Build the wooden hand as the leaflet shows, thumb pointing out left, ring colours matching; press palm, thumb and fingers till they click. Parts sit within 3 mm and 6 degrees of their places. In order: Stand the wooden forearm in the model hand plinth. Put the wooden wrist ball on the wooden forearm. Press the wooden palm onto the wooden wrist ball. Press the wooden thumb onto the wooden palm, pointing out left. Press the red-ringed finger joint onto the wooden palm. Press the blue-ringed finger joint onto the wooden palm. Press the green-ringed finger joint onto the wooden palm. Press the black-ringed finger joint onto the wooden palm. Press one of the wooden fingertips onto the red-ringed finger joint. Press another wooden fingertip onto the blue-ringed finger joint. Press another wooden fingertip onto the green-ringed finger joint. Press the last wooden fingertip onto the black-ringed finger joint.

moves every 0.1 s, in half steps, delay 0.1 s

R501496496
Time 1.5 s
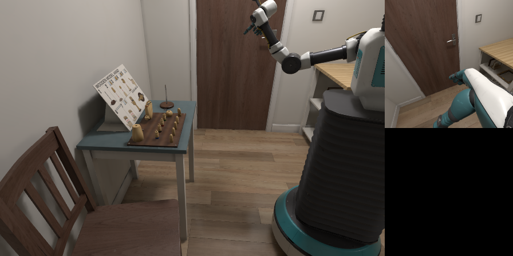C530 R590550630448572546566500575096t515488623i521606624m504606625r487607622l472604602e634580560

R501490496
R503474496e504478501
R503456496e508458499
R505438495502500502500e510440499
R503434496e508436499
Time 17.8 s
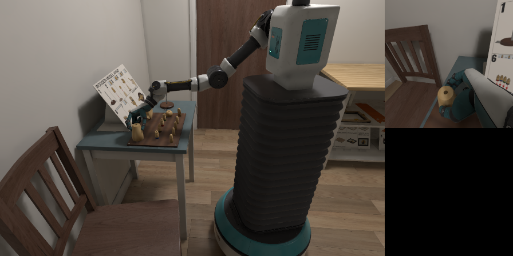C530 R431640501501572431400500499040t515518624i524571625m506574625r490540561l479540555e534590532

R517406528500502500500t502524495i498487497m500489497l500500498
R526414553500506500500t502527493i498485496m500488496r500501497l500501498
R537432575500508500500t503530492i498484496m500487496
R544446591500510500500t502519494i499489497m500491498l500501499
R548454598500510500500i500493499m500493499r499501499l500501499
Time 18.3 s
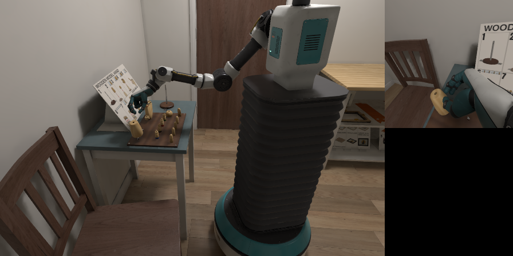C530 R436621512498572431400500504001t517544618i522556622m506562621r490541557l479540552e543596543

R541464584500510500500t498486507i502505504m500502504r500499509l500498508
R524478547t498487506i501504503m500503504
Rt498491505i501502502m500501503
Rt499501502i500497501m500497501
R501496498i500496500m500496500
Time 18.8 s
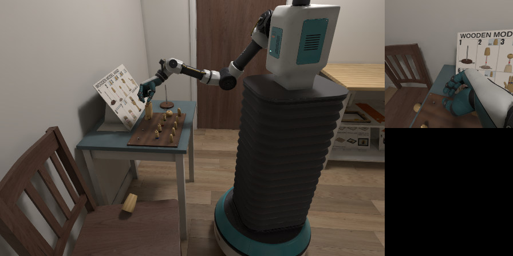C530 R442616525494572431400500509010t515534624i524559625m506560625r491540566l479538560e548598553

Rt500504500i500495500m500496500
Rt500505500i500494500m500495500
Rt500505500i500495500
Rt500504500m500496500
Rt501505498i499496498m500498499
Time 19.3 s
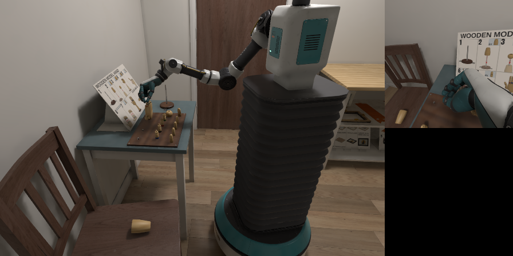C530 R442616526494572431400500509000t515541625i524551626m506554625r490540566l479539560e548598553

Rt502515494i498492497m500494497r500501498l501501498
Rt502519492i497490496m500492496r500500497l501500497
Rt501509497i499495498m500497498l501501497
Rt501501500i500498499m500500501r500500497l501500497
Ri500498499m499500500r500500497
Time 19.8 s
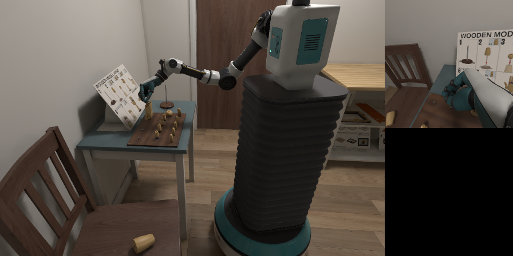C530 R442616525494572431400500509000t515544623i524550625m506552624r491540563l479539557e548598553

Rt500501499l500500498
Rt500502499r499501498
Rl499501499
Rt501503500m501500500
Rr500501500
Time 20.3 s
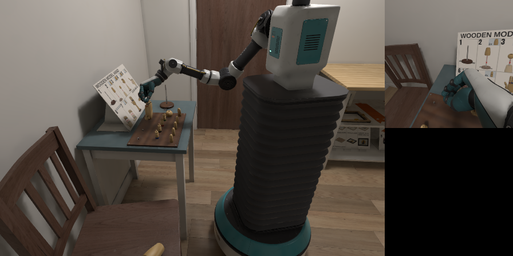C530 R442616525494572431400500509000t515543624i524550625m506552625r490541560l479540554e548598553

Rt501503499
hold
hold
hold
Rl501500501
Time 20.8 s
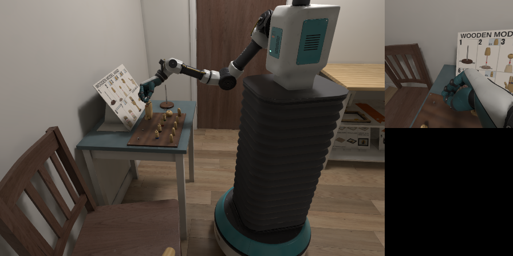C530 R442616525494572431400500509000t515543624i524551625m507553625r490541560l478540554e548598553

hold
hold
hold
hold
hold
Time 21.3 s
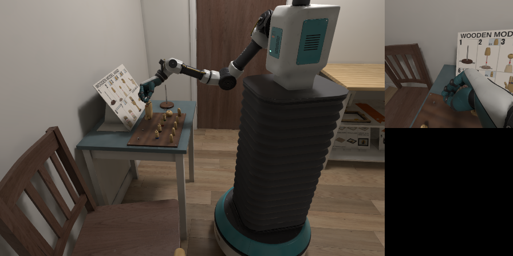C530 R442616525494572431400500509000t515543624i524551625m507553625r490542560l479540555e548598553

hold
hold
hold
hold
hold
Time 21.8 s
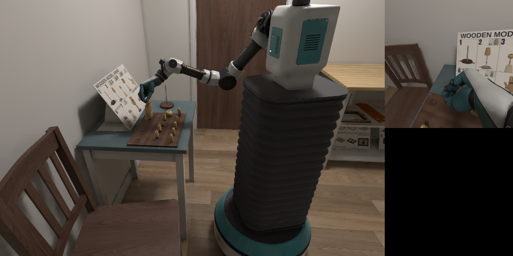C530 R442616525494572431400500509000t515543624i524551625m507553625r490542560l479540555e548598553

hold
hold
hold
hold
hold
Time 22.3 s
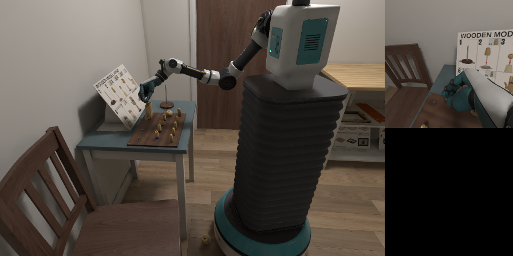C530 R442616525494572431400500509000t515543624i524551625m507553625r490542560l479540555e548598553

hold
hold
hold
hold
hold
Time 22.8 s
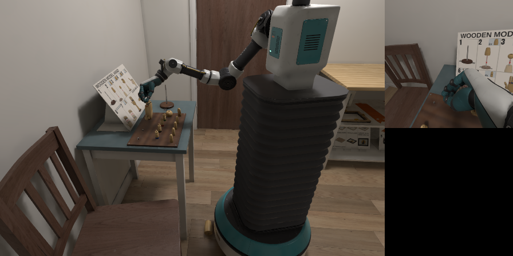C530 R442616525494572431400500509000t515543624i524551625m507553625r490542560l479540555e548598553

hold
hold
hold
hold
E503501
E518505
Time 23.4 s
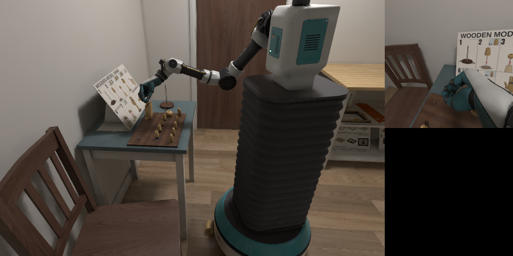C530 R442616525494572431400500509000t515543624i524551625m507553625r490542560l479540555e548598553

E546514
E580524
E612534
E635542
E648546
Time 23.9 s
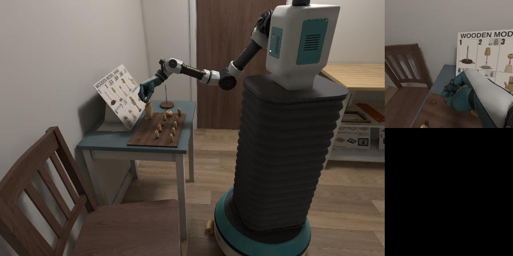C530 R442616525494572431400500509000t515543624i524551625m507553625r490542560l479540555e548598553

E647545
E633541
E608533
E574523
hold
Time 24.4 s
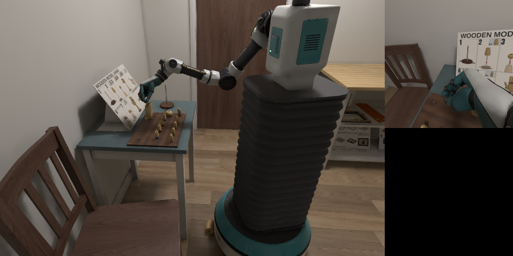C530 R442616525494572431400500509000t515543624i524551625m507553625r490542560l479540555e548598553

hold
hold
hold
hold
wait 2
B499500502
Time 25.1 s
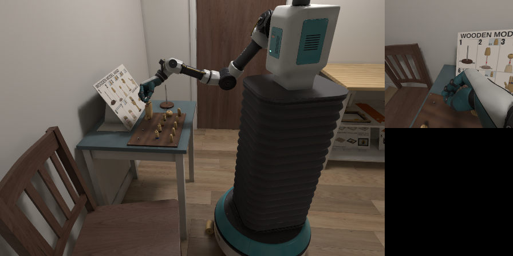C530 R442616525494572431400500509000t515543624i524551625m507553625r490542560l479540555e548598553

B497499509
B494498519
B490497530
B487495539
B484494549
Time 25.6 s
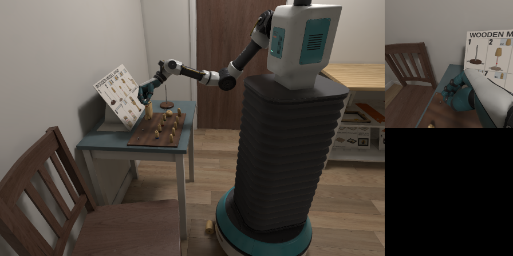C530 R443616514499572431400500501000t515543624i524551625m507553625r490542560l479540555e547598551

B481493557
B478492565
B477491571
B476491576
B474490580
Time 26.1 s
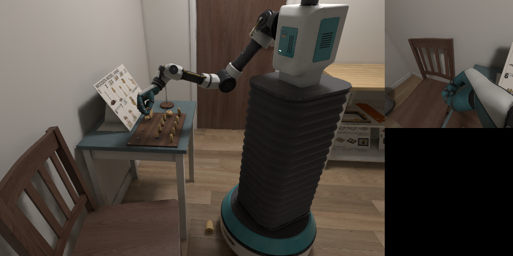C530 R452616482516572433403500477000t515543624i524551625m507553625r490542560l479540555e544598542

B472490583
B472490583
B472489585
B473489584
B474489581
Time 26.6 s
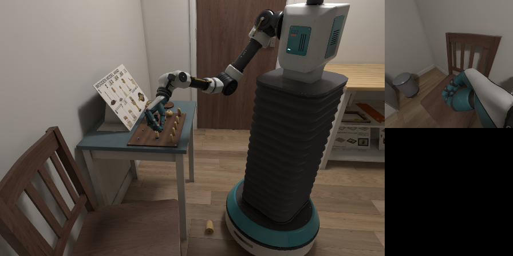C530 R474616446535572441414500449000t515543624i524551625m507553625r490542560l479540555e544598531

B475490576
B477491571
B479492565
B481493557
B484495549
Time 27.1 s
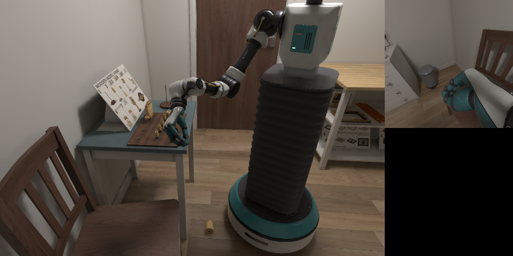C530 R499616422549572451429500430000t515543624i524551625m507553625r490542560l479540555e546598522

B487496541
B490497530
B493498520
B497499509
hold
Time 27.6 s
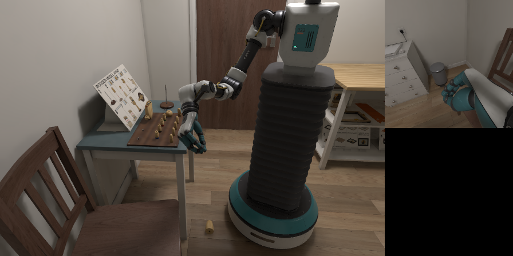C530 R511616415553572456436500423000t515543624i524551625m507553625r490542560l479540555e548598518

hold
E495499
E474497
E442493
E410490
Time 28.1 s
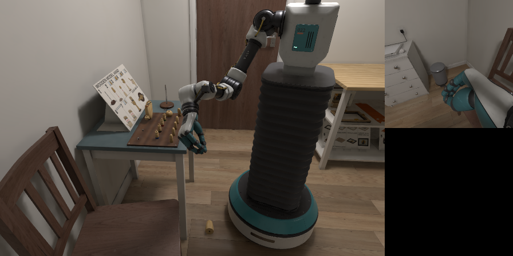C530 R510616415553572456436500423000t515543624i524551625m507553625r490542560l479540555e548598518

E392488
E392488
E413490
hold
hold
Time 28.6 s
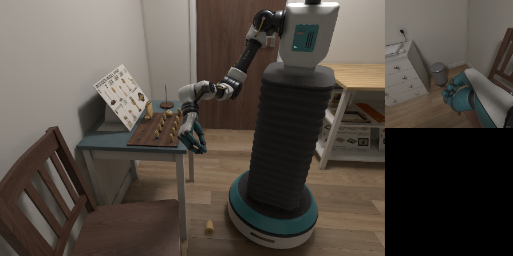C530 R510616415553572456436500423000t515543624i524551625m507553625r490542560l479540555e548598518

hold
hold
hold
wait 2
R512514510504494500500t500501500i499499500m500501500
R523532521508490499500t500487502i501512502m500513502r500500502l500500501
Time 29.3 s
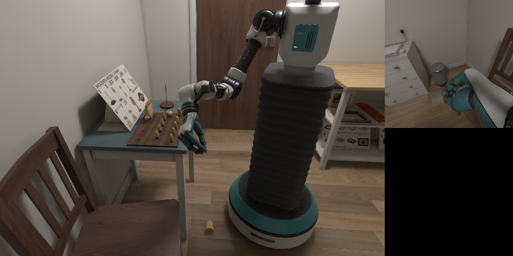C530 R511616415554573457437500422000t515543624i524551625m507553625r490542560l479540555e548598518

R536552533515484499500t500467502i503531502m501532502l500500502
R540558538515482499500t500457500i501541500m500535501l500500503
R545564541516480498500m499526500r500500502l500500502
R543564539516480498500i497518497m499516498r500500502l500500502
R543566539518480497500
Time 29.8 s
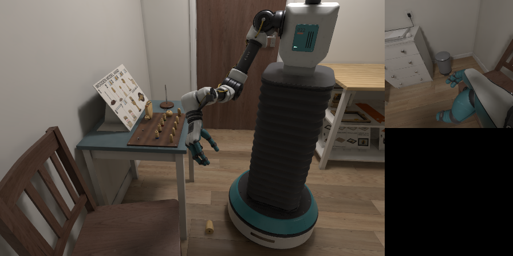C530 R520631424559576474449511415077t515500625i525593626m506591626r490541563l478540558e551601522

R543564539517480500500r500500502
R543566541517480500500i500501500l500499501
R543564539516480498500r500499501
R539556534515482499500r500499501
R530544527513486499500l501500500
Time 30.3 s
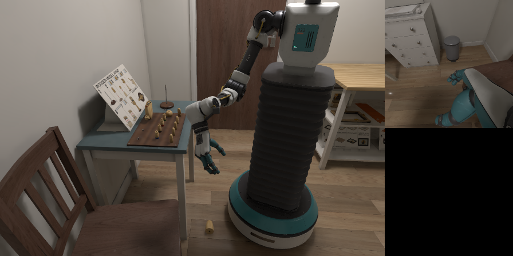C530 R529647434563577494463524410082t515498624i524595625m506595625r490541565l478539560e555604524

R519524516
hold
hold
hold
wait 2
R507510512500490504500
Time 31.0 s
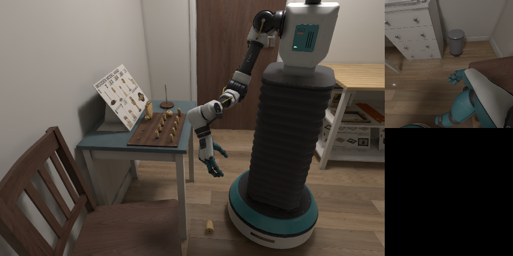C530 R531650436563578499466526410082t515498624i524595625m506595625r490540566l479539559e557604524

R515524528499480509500
R522542547497470516500
R527550554496466519500
R529556560497464520500
R529556560497462520500
